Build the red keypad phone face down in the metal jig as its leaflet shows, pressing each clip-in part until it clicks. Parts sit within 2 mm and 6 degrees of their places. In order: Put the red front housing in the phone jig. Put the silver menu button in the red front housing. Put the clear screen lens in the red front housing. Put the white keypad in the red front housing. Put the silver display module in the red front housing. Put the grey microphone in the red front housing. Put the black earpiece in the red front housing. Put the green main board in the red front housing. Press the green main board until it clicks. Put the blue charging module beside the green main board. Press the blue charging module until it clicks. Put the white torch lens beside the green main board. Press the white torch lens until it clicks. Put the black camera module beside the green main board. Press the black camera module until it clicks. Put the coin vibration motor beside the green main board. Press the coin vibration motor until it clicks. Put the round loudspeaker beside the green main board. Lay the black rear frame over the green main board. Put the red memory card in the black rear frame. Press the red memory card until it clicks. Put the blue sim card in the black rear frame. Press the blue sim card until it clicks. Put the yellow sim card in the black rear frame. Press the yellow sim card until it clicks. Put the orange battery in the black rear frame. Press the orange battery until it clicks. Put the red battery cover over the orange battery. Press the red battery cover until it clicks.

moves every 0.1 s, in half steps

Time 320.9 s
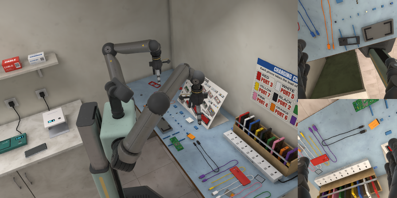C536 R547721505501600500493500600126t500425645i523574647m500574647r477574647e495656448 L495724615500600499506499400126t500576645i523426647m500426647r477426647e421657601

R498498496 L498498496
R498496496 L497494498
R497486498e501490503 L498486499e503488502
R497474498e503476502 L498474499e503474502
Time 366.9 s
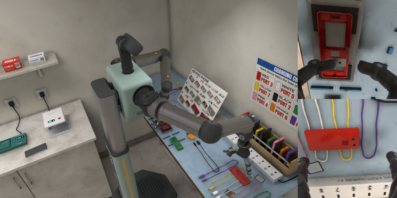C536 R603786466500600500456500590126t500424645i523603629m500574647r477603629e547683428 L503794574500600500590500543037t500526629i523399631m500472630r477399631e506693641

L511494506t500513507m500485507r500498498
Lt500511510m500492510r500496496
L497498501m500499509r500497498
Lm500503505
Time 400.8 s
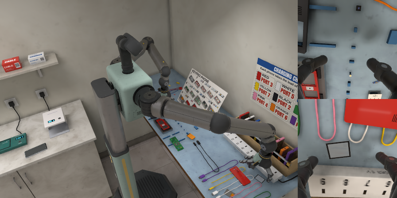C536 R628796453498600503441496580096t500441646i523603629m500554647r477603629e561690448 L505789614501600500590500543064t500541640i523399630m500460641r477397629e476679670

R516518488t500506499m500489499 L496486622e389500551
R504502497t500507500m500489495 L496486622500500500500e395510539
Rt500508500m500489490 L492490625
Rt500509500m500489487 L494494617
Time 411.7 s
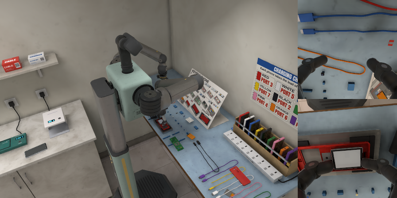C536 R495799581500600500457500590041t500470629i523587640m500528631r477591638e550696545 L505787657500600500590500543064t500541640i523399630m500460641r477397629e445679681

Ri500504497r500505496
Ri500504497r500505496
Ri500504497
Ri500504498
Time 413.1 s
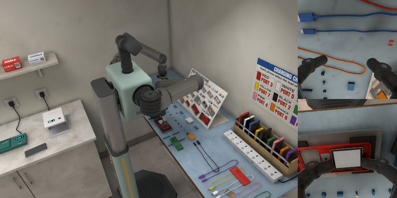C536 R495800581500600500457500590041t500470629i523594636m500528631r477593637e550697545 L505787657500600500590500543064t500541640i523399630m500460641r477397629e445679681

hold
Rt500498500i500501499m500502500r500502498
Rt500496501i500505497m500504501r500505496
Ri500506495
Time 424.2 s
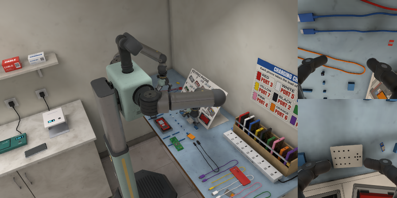C536 R550802582489596526448472581049t500466630i523602629m500532631r477599632e570693500 L505787657500600500590500543064t500541640i523399630m500460641r477397629e444679681

R497508501
hold
hold
Rt500503500m500497500r500503497
Rt500504500m500495500
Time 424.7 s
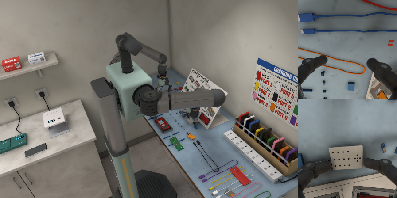C536 R550803582490596526448473581048t500466629i523602629m500532631r477599632e570694501 L505787657500600500590500543064t500541640i523399630m500460641r477397629e444679681

hold
Rm500495500
Rt500504500m500494500
Rt500503499i500500501m500497499r500503497
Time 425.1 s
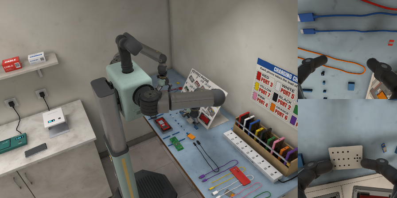C536 R550803582490596526448473581041t500469630i523602629m500528632r477599633e570694501 L505787657500600500590500543064t500541640i523399630m500460641r477397629e444679681

Ri500499502r500502498
Ri500497503r500501499
Ri500495504
hold
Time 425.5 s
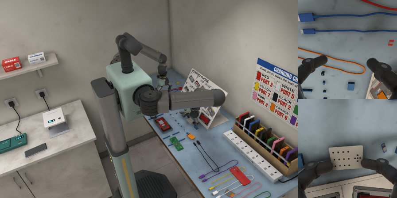C536 R550803582490596526448473581041t500469629i523597634m500528631r477597634e570694501 L505787657500600500590500543064t500541640i523399630m500460641r477397629e444679681

hold
hold
hold
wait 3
R497496496
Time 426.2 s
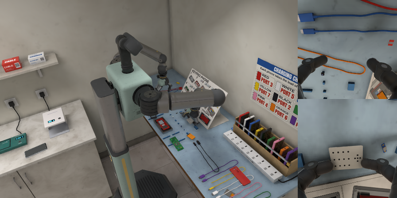C536 R550803582490596526448473581041t500469629i523594637m500528631r477597634e570694501 L505787657500600500590500543064t500541640i523399630m500460641r477397629e444679681

R497490496
R500482496
R500472496
R500474496
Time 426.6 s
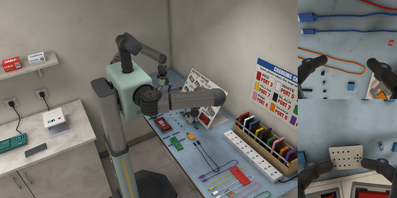C536 R550800582490596526448472581041t500469629i523594637m500528631r477597634e570692499 L505787657500600500590500543064t500541640i523399630m500460641r477397629e444679681

R499486497
hold
hold
hold
hold
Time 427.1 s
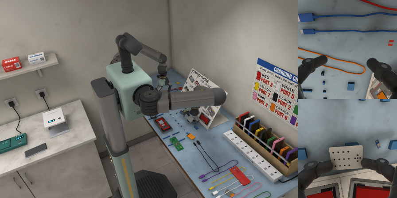C536 R550798582490596526448472581041t500469629i523594637m500528631r477597634e570691499 L505787657500600500590500543064t500541640i523399630m500460641r477397629e444679681

R473496490496502498500e500492509
R445492484493504496500e498492521
R417490481487506495500e494496540
R400490476483506493500e490494561
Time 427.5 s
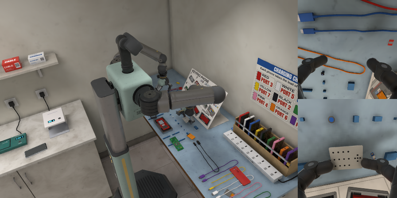C536 R540797579492597521450478584041t500469629i523593637m500528631r477597634e570690504 L505787657500600500590500543064t500541640i523399630m500460641r477397629e444679681

R388490472483506493500e481496578
R384490472480506494500
R386494471480508494500
R390498473482508495500
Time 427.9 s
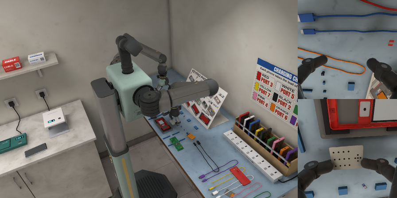C536 R515796573498600508454492588041t500470629i523593637m500528631r477597634e564690523 L504787657500600500590500543064t500541640i523399630m500460641r477397629e444679681

R413506476486506497500
R440512484490504497500
R469510490t500502500i500505496r500502498
hold
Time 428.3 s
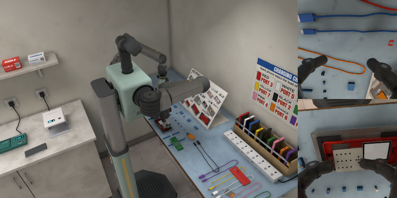C536 R501798570500600501457499590037t500471629i523594637m500526630r477596635e557694535 L504787657500600500590500543064t500541640i523399630m500460641r477397629e444679681

Rt500502500i500509492m500497500r500506494
Rt500504500i500508493m500495500
Rt500504500
Rt500504500m500495500
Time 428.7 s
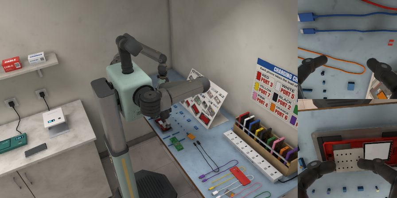C536 R501798570500600501457499590030t500474629i523599633m500522630r477597634e557694535 L505787657500600500590500543064t500541640i523399630m500460641r477397629e444679681

Rt500504500m500495500
Rm500495500
Rt500503500m500495501
Rt500504500m500495501
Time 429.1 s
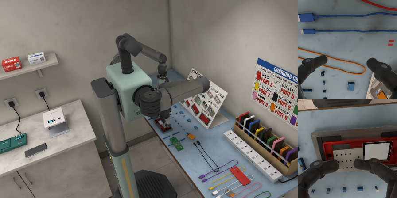C536 R501798570500600501456499590021t500477629i523600632m500516630r477598633e557694535 L505787657500600500590500543064t500541640i523399630m500460641r477397629e444679681

Rt500504500m500495500
Rt500504500m500494500
Rt500505499m500494499
Rm500495500
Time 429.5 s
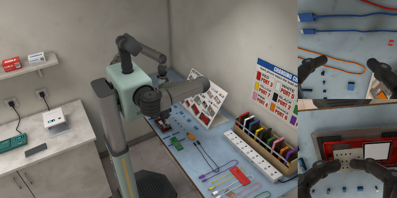C536 R501798570500600501456499590011t500482630i523600632m500510631r477598633e557694535 L505787657500600500590500543064t500541640i523399630m500460641r477397629e444679681

R499498497i500504496m500498500r500504496
R499494497t500498500m500509500
R499486497t500494500i500503497m500513500
R499486497498500499500t500490500m500515500
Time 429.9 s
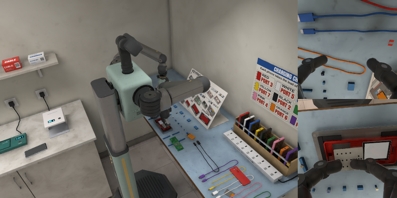C536 R501796570500600501456499590015t500482629i523600632m500514631r477597634e557694535 L505787657500600500590500543064t500541640i523399630m500460641r477397629e444679681

Rt500488501m500514500
Rt500488501i500503498m500513500r500504496
Rt500487504m500512504
Rt500490504i500503497m500510505
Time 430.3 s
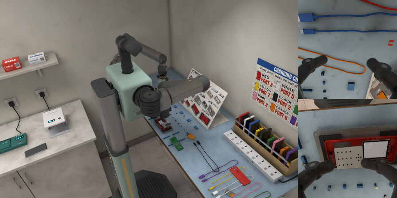C536 R501796570500600500456500590039t500471630i523600631m500528631r477597634e557693536 L504787657500600500590500543064t500541640i523399630m500460641r477397629e444679681

hold
hold
R498500499501500498500m500500499r500505495
R499508502507498483500t500503497m500498498e480494533
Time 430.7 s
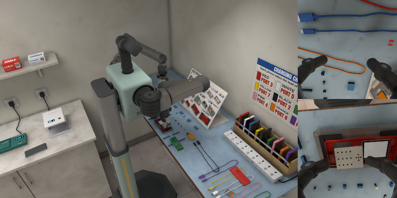C536 R501796570501600500456500590055t500463634i523603629m500536635r477597634e557693536 L505787657500600500590500543064t500541640i523399630m500460641r477397629e444679681

R502516505512498470500t500505496i500499501m500495499r500505496
R500510504510498478500t500502497i500500501m500499499r500505495
R497502501t500501500m500497499
Rt500504500i500496503m500492497r500501499
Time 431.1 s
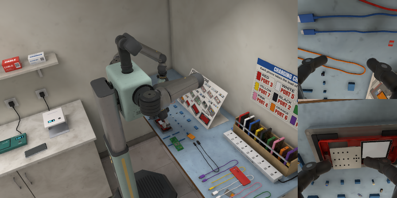C536 R501798572515599506455501589049t500466631i523603629m500533634r477599632e551693544 L504787657500600500590500543064t500541640i523399630m500460641r477397629e444679681

Rt500508499i500494505m500485495r500498502
Rt500499500i500502498m500502499r500504496
Rt500498499m500505499r500504496
Rt500495500i500508493m500509501r500504496
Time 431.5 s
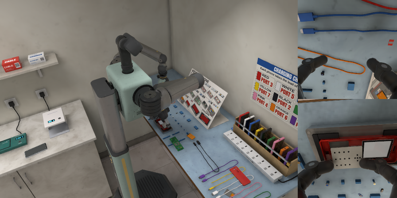C536 R502798571515599506455501589042t500469630i523598633m500528631r477598633e551693544 L505787657500600500590500543064t500541640i523399630m500460641r477397629e444679681

Ri500504496r500504496
R499500497t500498500i500504496m500502500r500507494
R499504497i500503497
R501508498r500504496
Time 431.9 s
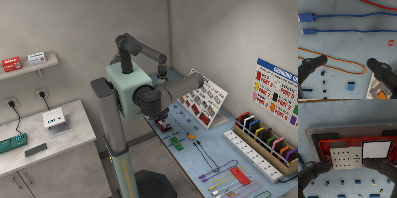C536 R501798571515599506455501589048t500466630i523600632m500532631r477600632e551693544 L504787657500600500590500543064t500541640i523399630m500460641r477397629e444679681

R500508500
R498508499
R499504497r500504497
Rr500504496
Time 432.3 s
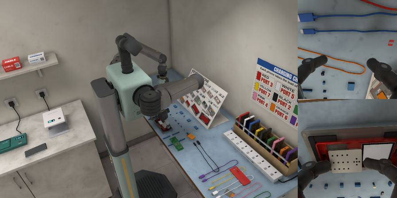C536 R502800572515599506455501589049t500466630i523600631m500532631r477599632e550695544 L505787657500600500590500543064t500541640i523399630m500460641r477397629e444679681

hold
Rr500503497
Rr500502498
hold
Ri500502498r500503497
Rt500503499m500496499
Rt500504499m500495499
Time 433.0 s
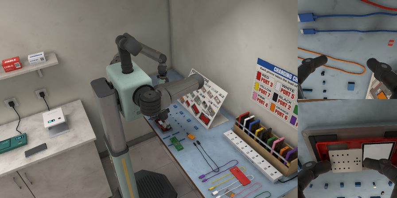C536 R502800572515599506455501589046t500467629i523600632m500531631r477599633e551694544 L505787657500600500590500543064t500541640i523399630m500460641r477397629e444679681

Rt500504499
Rm500495500
Rt500501499i500502498m500496499r500503497
Ri500501499r500502498
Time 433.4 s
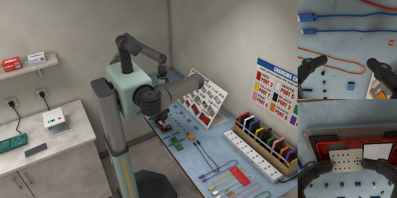C536 R502800572515599506455501589042t500468629i523599632m500528631r477598633e551694544 L505787657500600500590500543064t500541640i523399630m500460641r477397629e444679681

Rt500501500i500500499r500501499
hold
Ri500501499
hold
hold
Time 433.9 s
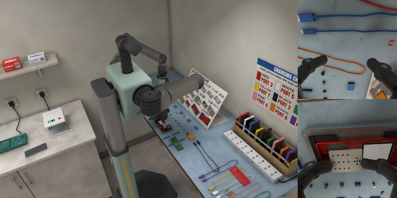C536 R502800572515599506455501589042t500468629i523597634m500528630r477596635e551694544 L505787657500600500590500543064t500541640i523399630m500460641r477397629e444679681

hold
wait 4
R499496497
R497490496
R497480496i500501499m500498500r500502498e496472507
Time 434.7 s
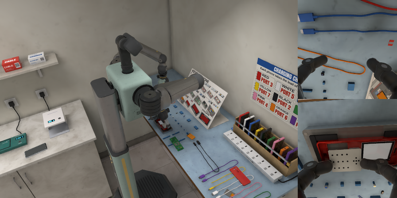C536 R502799571515599506455501589040t500469629i523597634m500526630r477596635e551694544 L505787657500600500590500543064t500541640i523399630m500460641r477397629e444679681

R496472498t500502499m500498500e492450514
R498476499i500502498m500498500e493458510
Rt500504500i500507494m500498501r500508493
Rt500506501m500496501r500508493
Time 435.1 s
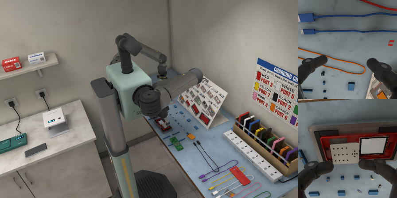C536 R501795572515599506455501589036t500470628i523596635m500524630r477595636e549686546 L504787657500600500590500543064t500541640i523399630m500460641r477397629e444679681

Rm500496501
Rt500505500m500495500
Rt500504500m500495500
Rm500495500
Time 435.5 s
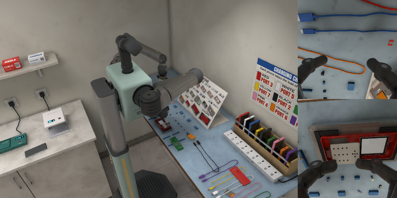C536 R501795572515599506455501589026t500476629i523601630m500519631r477599633e549686546 L505787657500600500590500543064t500541640i523399630m500460641r477397629e444679681

Rt500503500m500495500
Rt500504500m500495500
Rt500504500m500495500
Rt500505499m500495500
